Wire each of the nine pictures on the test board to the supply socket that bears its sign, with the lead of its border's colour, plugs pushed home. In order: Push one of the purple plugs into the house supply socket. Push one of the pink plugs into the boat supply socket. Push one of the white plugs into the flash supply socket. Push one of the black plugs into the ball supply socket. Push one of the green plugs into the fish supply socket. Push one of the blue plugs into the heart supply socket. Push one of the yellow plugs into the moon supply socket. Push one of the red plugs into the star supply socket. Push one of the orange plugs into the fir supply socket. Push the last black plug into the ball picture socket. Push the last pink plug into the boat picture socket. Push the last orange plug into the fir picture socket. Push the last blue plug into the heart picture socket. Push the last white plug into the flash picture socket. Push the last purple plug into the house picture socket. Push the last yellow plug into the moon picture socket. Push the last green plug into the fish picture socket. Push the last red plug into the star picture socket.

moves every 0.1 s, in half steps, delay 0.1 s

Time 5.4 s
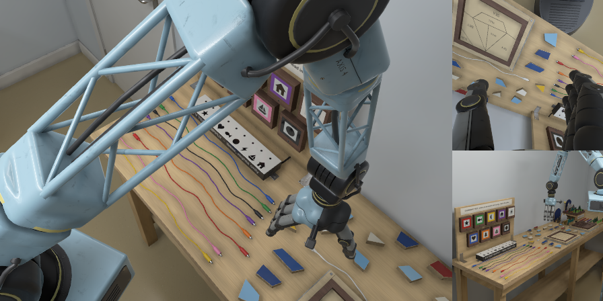C553 R550719361500600500411500545153t500408676i530590678m500590678r470590678e516542336

hold
Ri500503499r500503499
Ri500513494r500513494
Ri500520490r500520490
Ri500527483r500527483
Ri500521485r500521485
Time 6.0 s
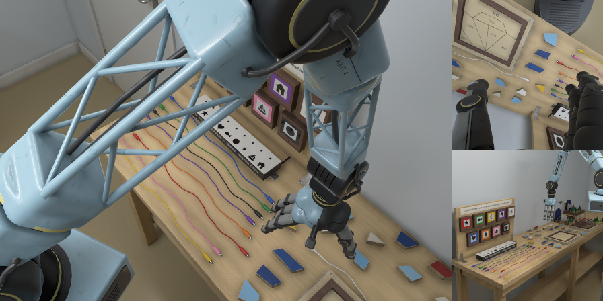C553 R550720361500600500411500545153t500407676i530611668m500590678r470611668e516542336

Ri500513489r500513489
Ri500507494r500507494
hold
hold
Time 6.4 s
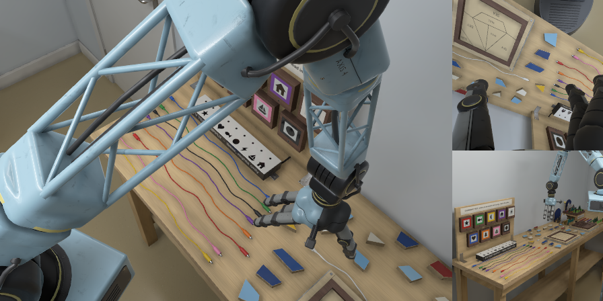C553 R550720361500600500411500545153t500407676i530625657m500590678r470625657e516542336

B501500504
B505500513
B510500526
R499500506 B515501540
B519501552
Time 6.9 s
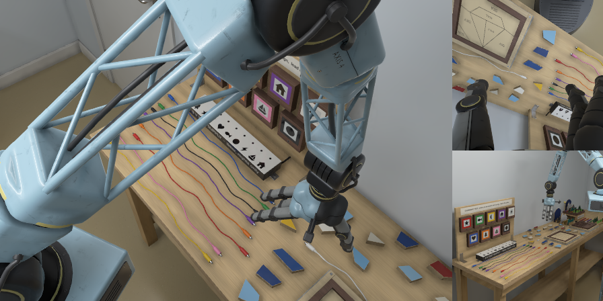C553 R548719369500600500409500541153t500407676i530625657m500590678r470625657e514542346

R498500504 B522501561
R498500501 B525502567
B527502573
B527502574
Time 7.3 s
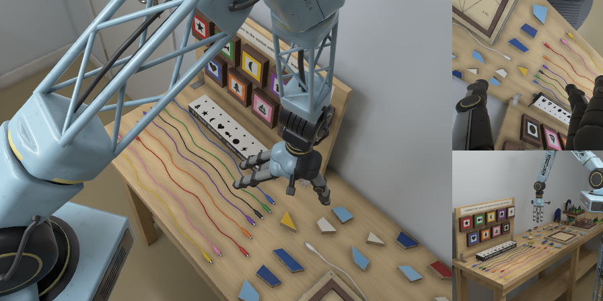C553 R535720401500600500403500523153t500407676i530625657m500590678r470625657e506542373

R498500501 B527502572
B526502570
B524502564
B520501556
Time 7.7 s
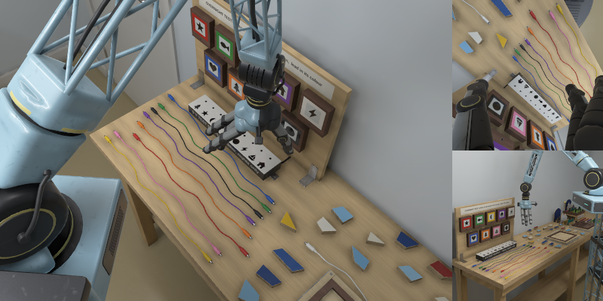C553 R515720434500600500400500503153t500407676i530625657m500590678r470625657e493542400

B517501545
R502498496 B512501533
B507500520
R503500498
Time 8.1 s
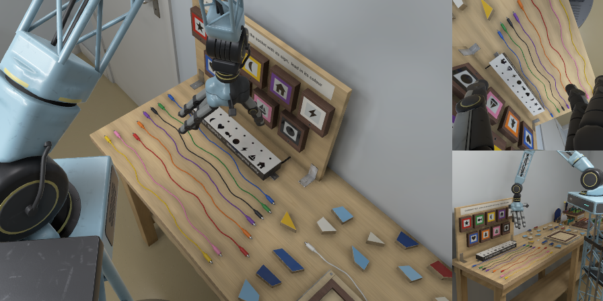C553 R500720450500600500400500491153t500407676i530625657m500590678r470625657e484542412

R504498495
hold
hold
hold
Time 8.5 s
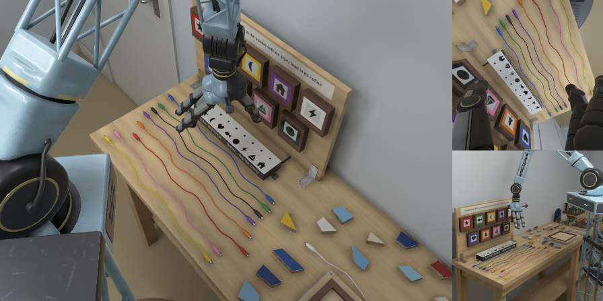C553 R500719450500600500400500491153t500407676i530625657m500590678r470625657e484542412

hold
hold
R500502500
R500514500e500514500
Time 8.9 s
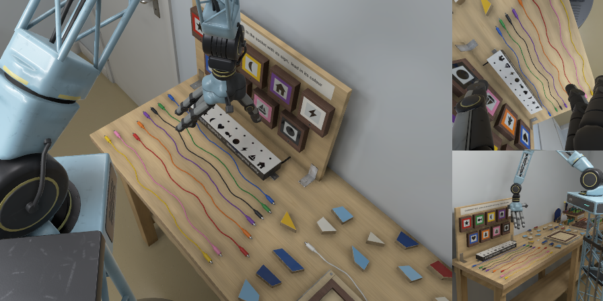C553 R500719450500600500400500491153t500407676i530625657m500590678r470625657e484542412

R500532500e500532500
R500546500e501546502
R500552500e502550506
R500548500e501546504
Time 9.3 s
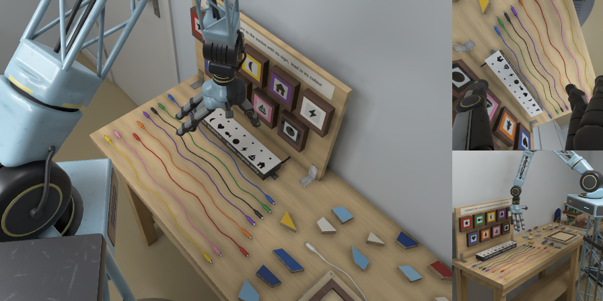C553 R500727450500600500400500491153t500407676i530625657m500590678r470625657e484550412

R500544500e501544502
R500538500e499538498
R499528498e497530492
Re496514491
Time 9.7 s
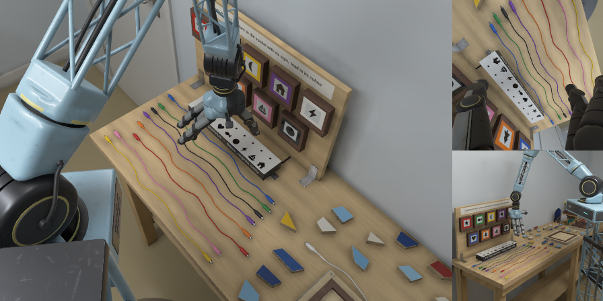C553 R500736450500600500400500491153t500407676i530625657m500590678r470625657e484559412

R500500500
hold
hold
hold
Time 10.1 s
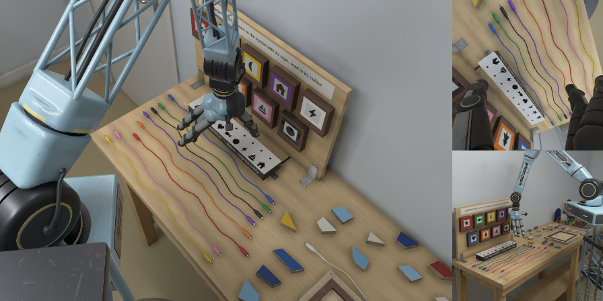C553 R500736450500600500400500491153t500407676i530625657m500590678r470625657e484559411

R489502509501496502500t500503500m500498500
R476504521502494503500t500506500m500494500
R454508543506488506500t500509500m500491500
R434510560509482506500t500510500m500490500
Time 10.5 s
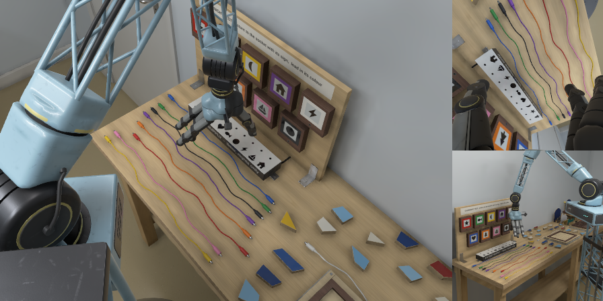C553 R497737453498600501401498488150t500412676i530625657m500585679r470625657e484560412

R417512577511476509500t500510499m500490499
R406514586512472511500t500508499m500490499
R401516590514472510500t500507500m500490500
R400516592516472509500t500506500m500490500
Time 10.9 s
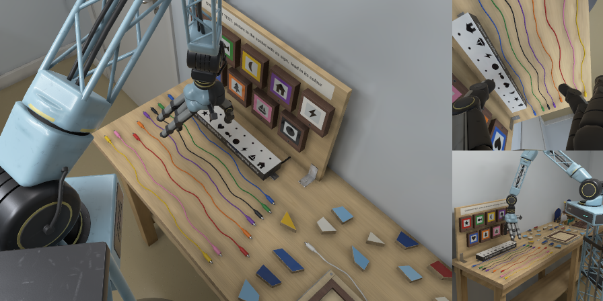C553 R479739469491599507405494470125t500424676i530625657m500572678r470625657e484566418

R397516590517472511500t500507500m500489500
R399518591518472509500t500507500m500489500
R404526587517474508500t500508500m500489500
R406536586516476506500t500508500m500489500
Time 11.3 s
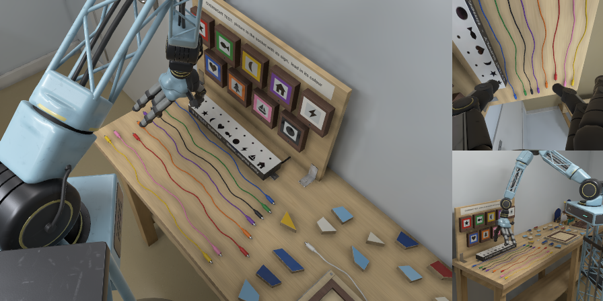C553 R456744490482597516414493449102t500432676i530625657m500557678r470625657e482575426

R411552583513480506500t500509500m500489499
R417566577513484506500t500509500m500489494
R427576567511488505500t500509500m500489489
R437576556508490502500t500509499m500489485
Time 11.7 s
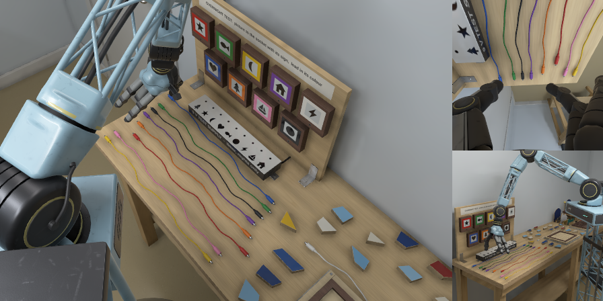C553 R440754505477595521421494439080t500441676i530625657m500544674r470625657e478590438

R453562541506494501500t500509499m500490488
R470546527506496501500t500509496m500490493
R488526515t500510492m500490498
R496512505t500511487m500490499
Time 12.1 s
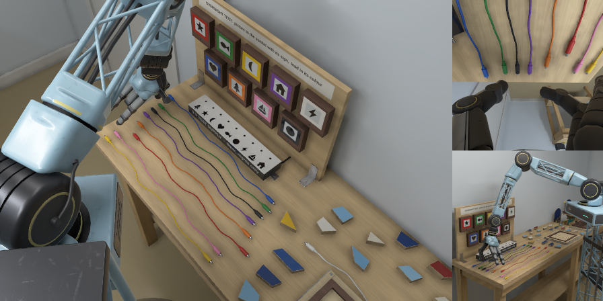C553 R431766513475594523424495435052t500453672i530625657m500529660r470625657e475601445

Rt500510485m500495500
Rt500510490m500495500
R502500499t500509495m500496500
Rt500507499m500496500
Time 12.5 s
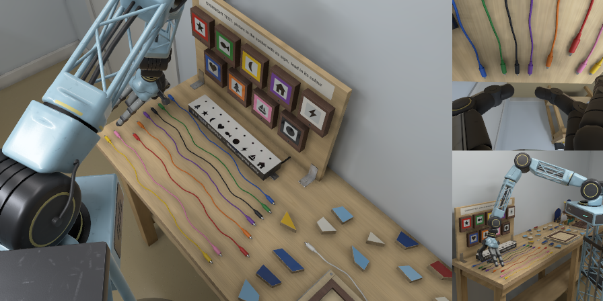C553 R431767513475594523424496436033t500466658i530625657m500522660r470625657e474601445

Rt500506500
Rt500506500
Rt500506500
hold
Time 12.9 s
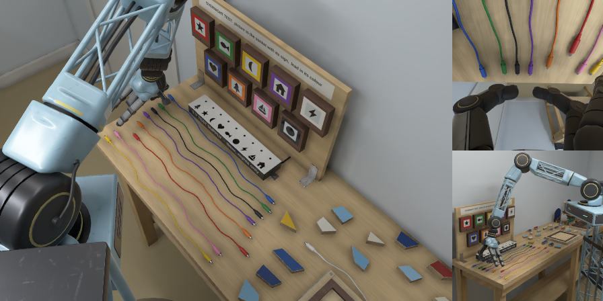C553 R431767513475594524424496436023t500473658i530625657m500519660r470625657e474601445

Rt500504500
Rt500501499i500499501m500497499r500499501
Rt500504498i500495505m500491496r500495505
Rt500502500i500500501m500501500r500500501
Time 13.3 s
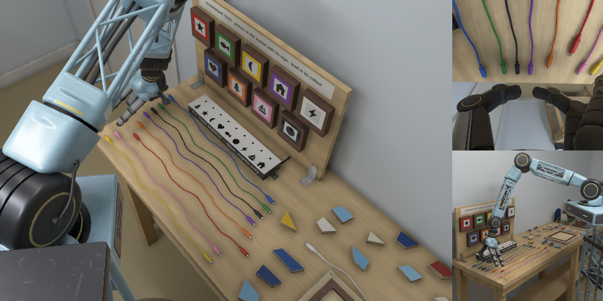C553 R431767513475594524424496436018t500477657i530624657m500517659r470624657e474601445

Ri500501499r500501499
R501502497m500505502
R503512491498500501500i500502498r500502498
R507524481496500505500
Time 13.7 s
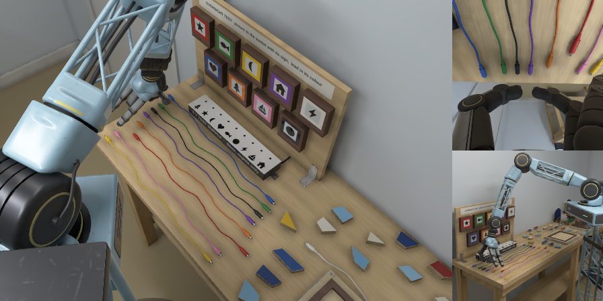C553 R431767513475594523424496436017t500478658i530622659m500519660r470622659e475602445

R513542470494502506500
R520554461494502509500e546550489
R514554467496500508500i500503497r500503497e541556492
R508548480496500505500e528550496
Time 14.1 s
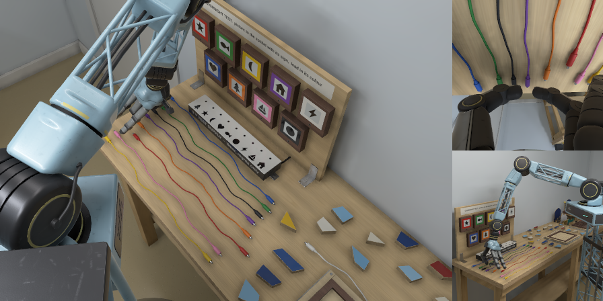C553 R434776507470593520423489437017t500478658i530623659m500519660r470623659e483611443

R496532498e507532503
R489518512
R483506518
R485504517
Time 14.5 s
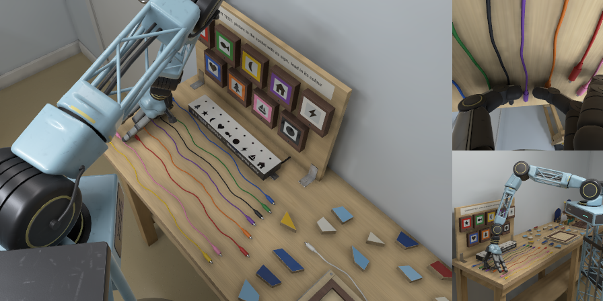C553 R433782507469593519424488437017t500479658i530622659m500519660r470622659e483617444

hold
R499504503
Rt500500501
hold
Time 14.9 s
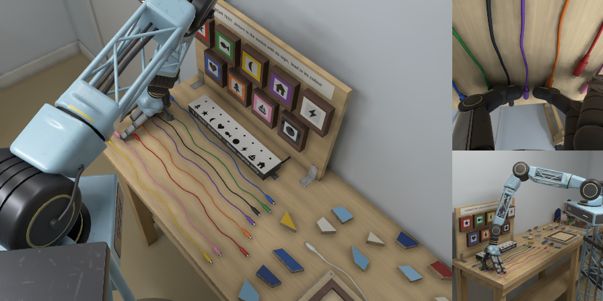C553 R431782508469593519424488437017t500479657i530622659m500519660r470622659e482617445

hold
R502502496
R504502495t500499502
hold
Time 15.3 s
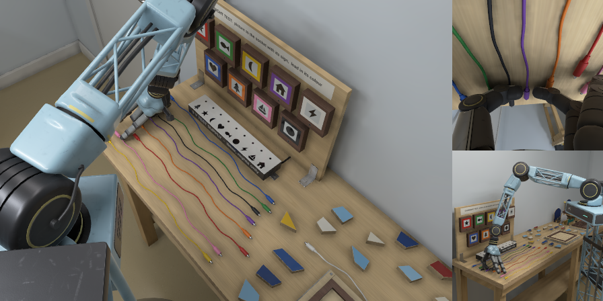C553 R432782508470593519424488437016t500480657i530622659m500519660r470622659e482617445

Rt500498502
hold
hold
Rt500503500i500503498m500497500r500503498
Rt500504500m500495500
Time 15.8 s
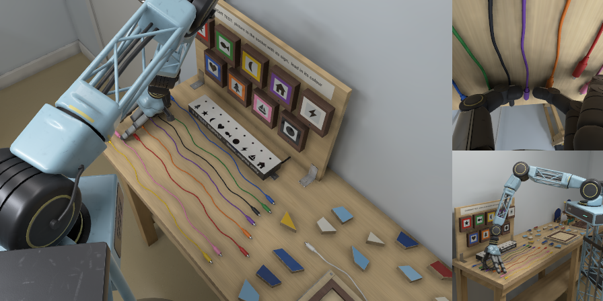C553 R432782508470593519424488436016t500480658i530622659m500519660r470622659e482617445

Rt500504500
Rt500504500m500495500
Rm500495500
Rt500503500m500495500
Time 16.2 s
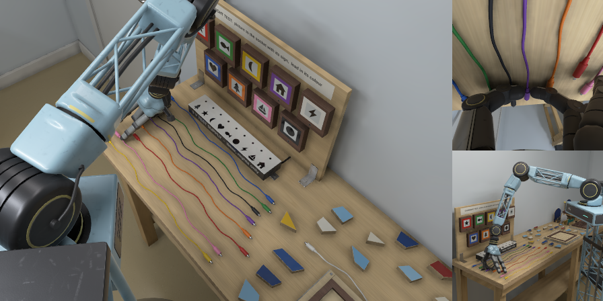C553 R432782508470593519424488437006t500484658i530624657m500513660r470624657e482617445

Rt500499500m500499500
Rt500503499i500498502m500494497r500498502
Rt500506497i500493506m500489494r500493506
Rt500508496i500493506m500486492r500493506
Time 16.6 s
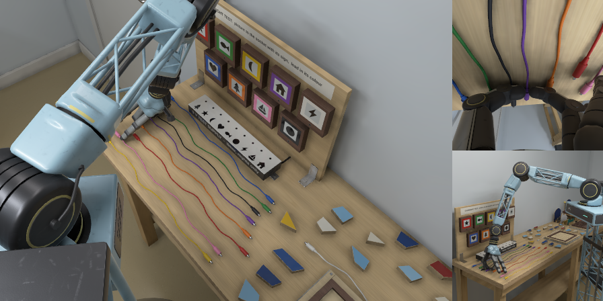C553 R432782508469593519424488437005t500484658i530622659m500512660r470622659e482617445

Ri500492506r500492506
Rt500509495i500492506r500492506
Ri500492506r500492506
Ri500492505r500492505
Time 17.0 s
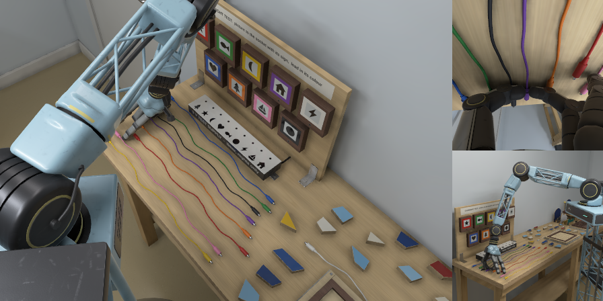C553 R432782508470593519424488437004t500484658i530612667m500512660r470612667e482617445

R499498498i500492505r500492505
R499492498i500492505r500492505
R500478500i500492505m500486492r500492505
R500460500t500508496i500492505m500488493r500492504
